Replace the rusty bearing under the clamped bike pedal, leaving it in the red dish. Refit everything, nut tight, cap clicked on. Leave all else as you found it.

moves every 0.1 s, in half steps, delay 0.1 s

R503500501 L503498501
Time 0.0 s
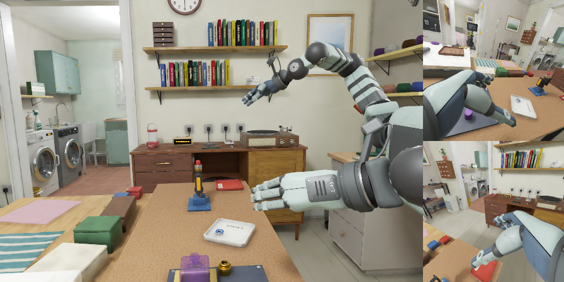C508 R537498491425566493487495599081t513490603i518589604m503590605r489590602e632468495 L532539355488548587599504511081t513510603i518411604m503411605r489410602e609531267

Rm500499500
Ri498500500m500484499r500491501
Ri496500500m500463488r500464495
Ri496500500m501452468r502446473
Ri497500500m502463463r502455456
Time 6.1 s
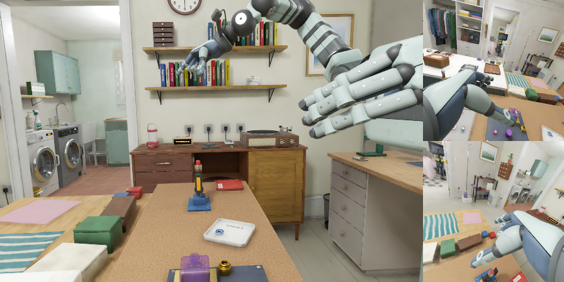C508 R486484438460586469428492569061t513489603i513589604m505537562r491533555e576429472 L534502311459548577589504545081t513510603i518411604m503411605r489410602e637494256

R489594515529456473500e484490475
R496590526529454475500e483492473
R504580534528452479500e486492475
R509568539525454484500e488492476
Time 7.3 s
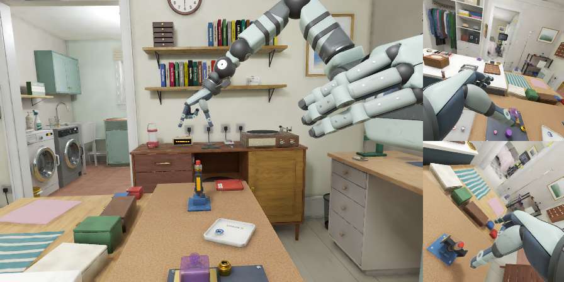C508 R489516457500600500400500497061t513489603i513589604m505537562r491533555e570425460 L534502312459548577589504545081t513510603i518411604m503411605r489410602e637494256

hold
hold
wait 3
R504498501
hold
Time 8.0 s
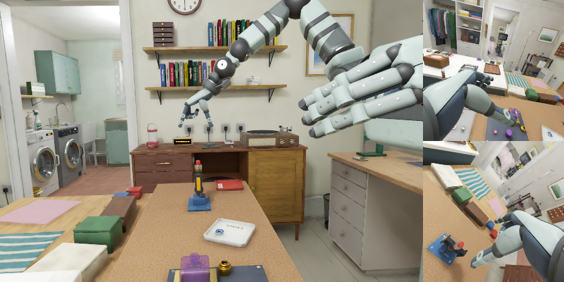C508 R489516457500600500400500497061t513489603i513589604m505537562r491533555e571425460 L534502311459548577589504545081t513510603i518411604m503411605r489410602e637494256

hold
R502500501
R502508501t500504501i500497501
R502518501t500507501i500493501
R502524500t500509499i500490498
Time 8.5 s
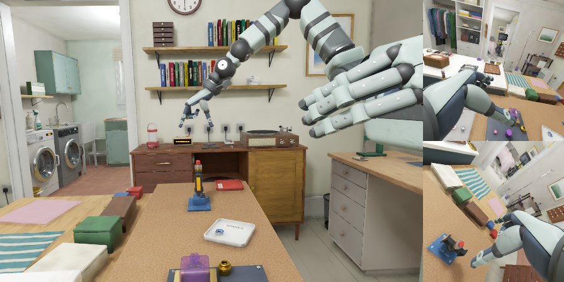C508 R490518457500600500400500497058t513491604i513587604m505537562r491533555e570425460 L534502311459548577589504545081t513510603i518411604m503411605r489410602e637494256

R502526500t500510494i500490493
R504526501t500511489i500490489
R504526501t500511488i500491489
R504528499t500510491i500491493
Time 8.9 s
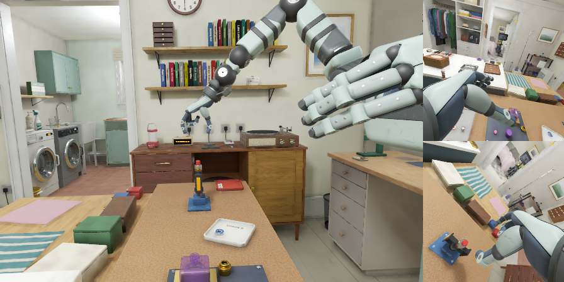C508 R490524457500600500400500497037t513505597i513573597m505537562r491533555e567428461 L534502312459548577589504545081t513510603i518411604m503411605r489410602e637494256

R502528500t500510495i500490496
R502528500t501510498i501490499
R502528501t501505500i501495500
R502526501i501495500
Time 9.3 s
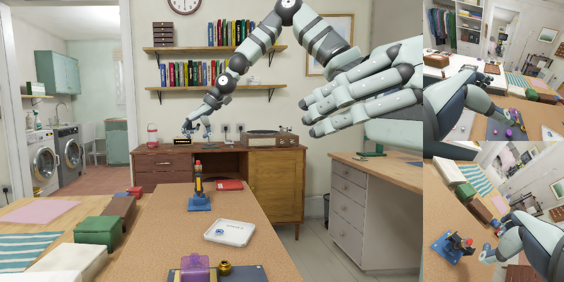C508 R490530457500600500400500497020t513517591i514561591m505537562r491533555e563431462 L534502312459548577589504545081t513510603i518411604m503411605r489410602e637494256

R504526499t500504500i500496500
R504528499498500500500t500502500i501496499
R504528499t501513495i503485493m500500498r500501498
R502526501t500499500i500499500m500499500r500501500
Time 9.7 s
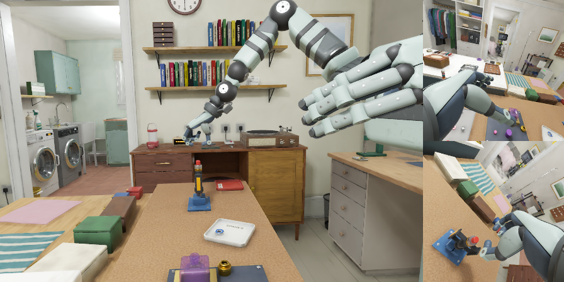C508 R490536457500600499400500497014t514520591i515556591m505537562r491533555e559434463 L534502311459548577589504545081t513510603i518411604m503411605r489410602e637494256

R502526501t500501500m500500501r500500501
R502528500m500500501
R502528500
R502524501
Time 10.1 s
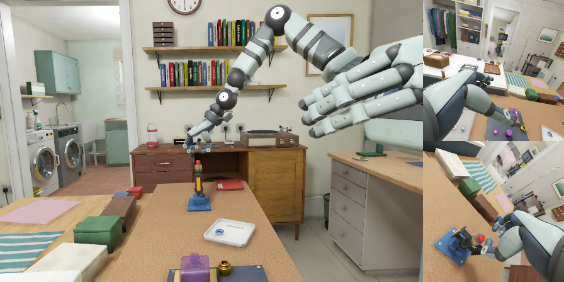C508 R490543456500600499400500497011t514523590i515555591m505537562r491534556e556438464 L534502312459548577589504545081t513510603i518411604m503411605r489410602e637494256

R504520501
hold
R502502500
hold
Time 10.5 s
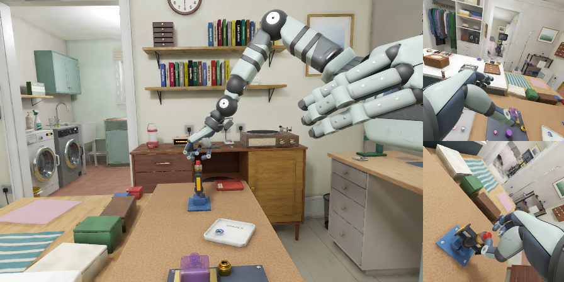C508 R490546456500600499400500497011t514523590i514556591m505537562r491534556e554440464 L534502312459548577589504545081t513510603i518411604m503411605r489410602e637494256

hold
hold
R502506501t500501500i500499500
R502512501t501507498i501494498m500500498r500500498
R500514502t500502500i500498500m499500500r500500499
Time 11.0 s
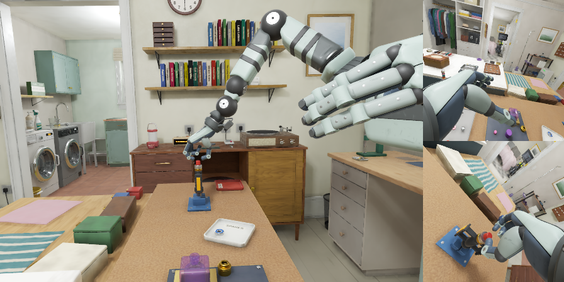C508 R491548456500600499400500497009t514524590i515554591m505537562r491534555e553440464 L534502312459548577589504545081t513510603i518411604m503411605r489410602e637494256

R500514502t501507498i501494498m500500499r500500498
R500516502t500498501i500502501m500500501r500500501
R500514500t500497501
Ri499503501
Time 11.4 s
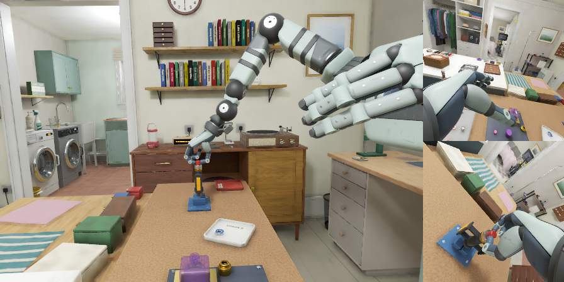C508 R490551457500600499400500497005t515526590i515552591m505536562r491534555e552443465 L534502311459548577589504545081t513510603i518411604m503411605r489410602e637494256

R502504501t500497501i499503501
Rt500497502i499503502
hold
hold
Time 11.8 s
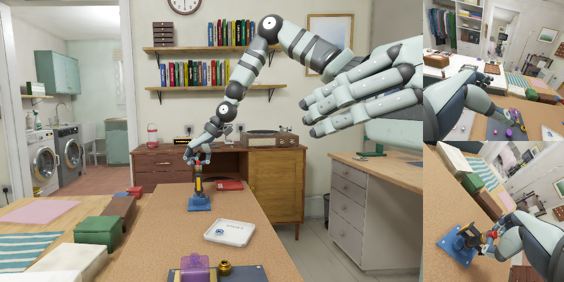C508 R490551456500600499400500497009t514524590i514555592m505536562r491534555e551443465 L534502311459548577589504545081t513510603i518411604m503411605r489410602e637494256

R503500503i500499499
R503496503i500499499
hold
R503498503
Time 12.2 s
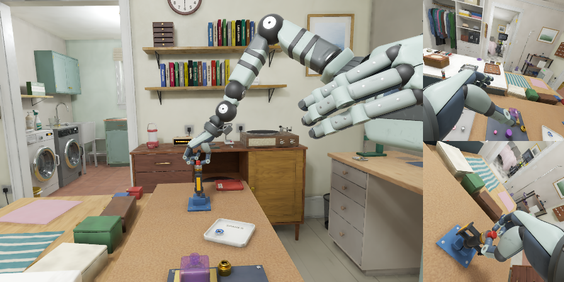C508 R490550457500600499400500497010t514523591i515555592m505536562r491534555e552442465 L534502311459548577589504545081t513510603i518411604m503411605r489410602e637494256

hold
hold
Rt500501500i500498500
Rt500505499i501495500
hold
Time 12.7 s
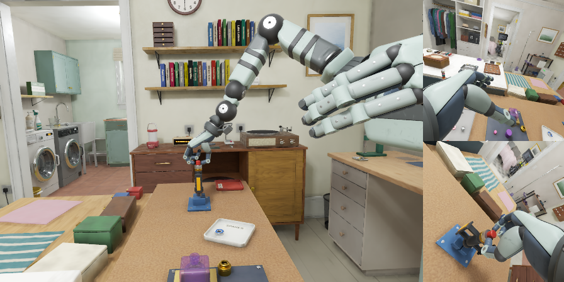C508 R490550457500600499400500497008t514524591i515553592m505536562r491534555e552442465 L534502312459548577589504545081t513510603i518411604m503411605r489410602e637494256

Ri501495500
Rt500498500i500495500
Rt500501499i500497499
Rt501509495i502491494m500500498r500500498
Rt502517491i503486490m500500497
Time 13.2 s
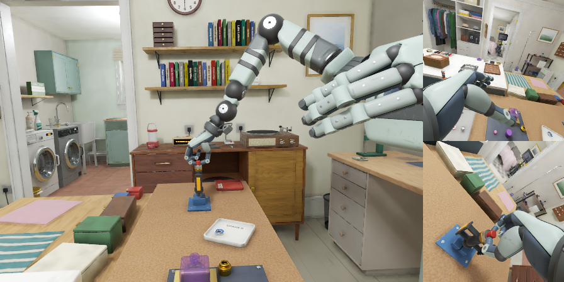C508 R490550457500600499400500497005t514525591i515549592m505536562r491534555e552442465 L534502312459548577589504545081t513510603i518411604m503411605r489410602e637494256

Rt502518490i503485489r500500497
R502492500t502518490i503484489m500500497
R502488500m500500497r500500498
R502484500i503483489r500500498
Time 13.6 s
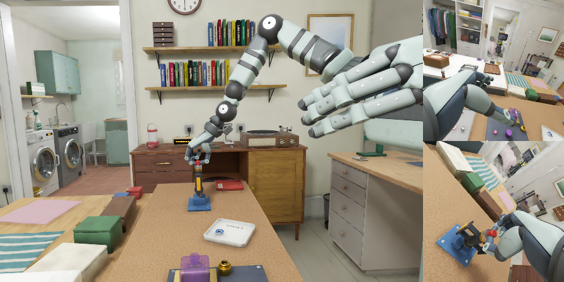C508 R490551457500600499400500497002t514528590i516548591m505537558r491534552e552442465 L534502312459548577589504545081t513510603i518411604m503411605r489410602e637494256

R500478500m500500497r500500498
R502482500
R502486501t503517491m500500498r500500498
R502484501m500500498r500501498
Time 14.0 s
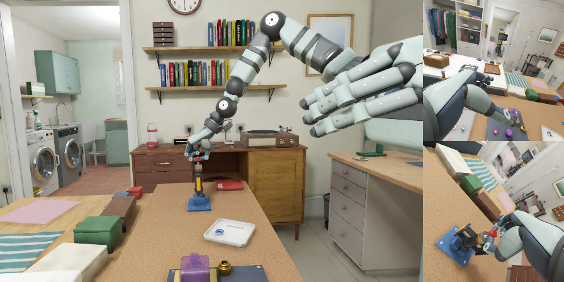C508 R490547457500600499400500497002t514528589i516548591m505537555r491534550e554440464 L535502311459548577589504545081t513510603i518411604m503411605r489410602e637494256

R502482501
R502488501
R502494501m500501499r500501498
hold
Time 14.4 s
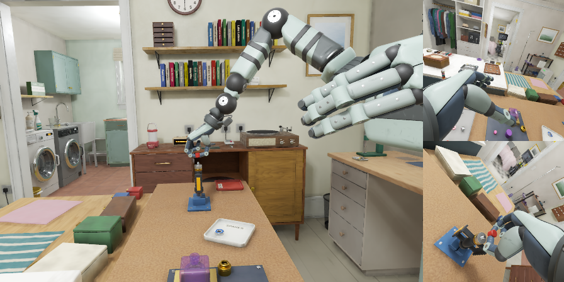C508 R490544457500600499400500497002t514528590i516548591m505537554r491535549e555438464 L534502312459548577589504545081t513510603i518411604m503411605r489410602e637494256

hold
R508494506500506500500t503515492i503484489r500501499
R518490514500514500500t502512494i502487492
R531498526500524500500t502510496i502489494
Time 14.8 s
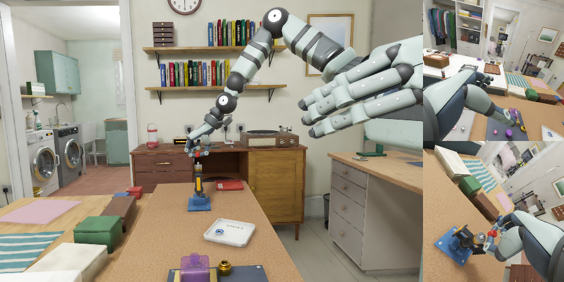C508 R491543458500600499400500500002t514528590i516548591m505538553r491536547e557437464 L534502312459548577589504545081t513510603i518411604m503411605r489410602e637494256

R541514534500532500500t502508497i502490495
R544528537500536500500t502507497i501491495
R541538535500536500500t502507497i501492495
R538544530500534500500t502506498i498493496
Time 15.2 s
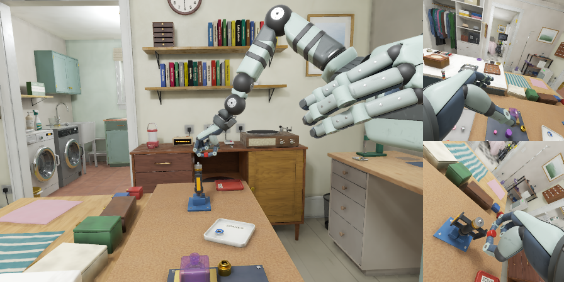C508 R499547465500600499403500525003t514527590i517548592m505538553r491536546e556438464 L534502312459548577589504545081t513510603i518411604m503411605r489410602e637494256

R533546527500534500500
R531548526500536500500t501506498i501494497e469534501
R528552522500536500500i501494497e465542498
R523556519498534500500e456548488
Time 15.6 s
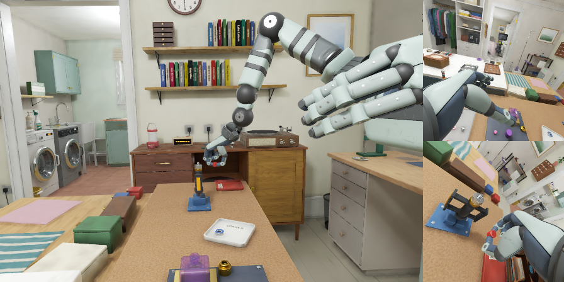C508 R506558471500600499413500550004t515526591i516548591m505538553r491536546e550445464 L534502311459548577589504545081t513510603i518411604m503411605r489410602e637494256

R518558516500534500500e455552482
R515560513500536500500e454558480
R512562509500536500500t500506497i501495497
R510562506500534500500
